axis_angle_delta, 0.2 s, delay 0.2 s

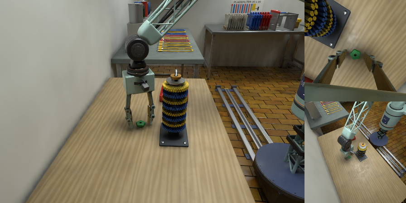R 987 243 31, 0 0 -100, 94 35 0, 75. Camera 876 1003 561, 6 -87 -49, -100 -6 -2

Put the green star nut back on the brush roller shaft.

position: 0.0 0.0 0.0; rotation: 0.21 -0.96 0.17 0.1; gripper: 2.8
